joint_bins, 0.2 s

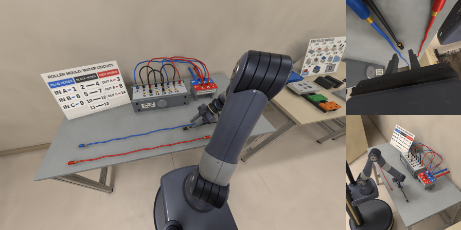R joints 33 34 100 35 79 36, 383 -62 861, -5 70 -71, -100 -6 1, 30. Torso joints 404. Base. Head -11 50. Camera 16 137 1425, 62 -13 -77, -20 -98 0

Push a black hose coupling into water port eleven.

113 131 135 133 116 123 70 128 128 128 128 128 128
